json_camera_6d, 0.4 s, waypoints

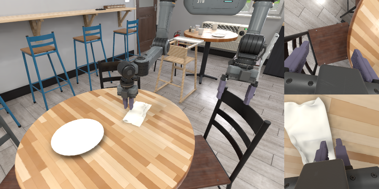R -71 62 889, 1 85 52, -95 -15 27, 20. L 358 15 665, -17 95 27, -97 -22 14, 94. Base. Camera 1330, 0 -85 -52
{"right": {"position": [-0.071, 0.062, 0.889], "rotation": [-0.306, 0.499, -0.811, -0.952, -0.150, 0.267], "gripper": 0.020}, "left": {"position": [0.358, 0.015, 0.665], "rotation": [-0.192, 0.241, -0.951, -0.966, -0.217, 0.140], "gripper": 0.094}, "base": [0.000, 0.000, 0.000]}

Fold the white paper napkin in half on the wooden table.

{"right": {"position": [-0.069, 0.082, 0.898], "rotation": [-0.317, 0.498, -0.807, -0.948, -0.146, 0.282], "gripper": 0.020}, "left": {"position": [0.359, 0.016, 0.665], "rotation": [-0.195, 0.252, -0.948, -0.966, -0.215, 0.142], "gripper": 0.094}, "base": [0.000, 0.000, 0.000]}
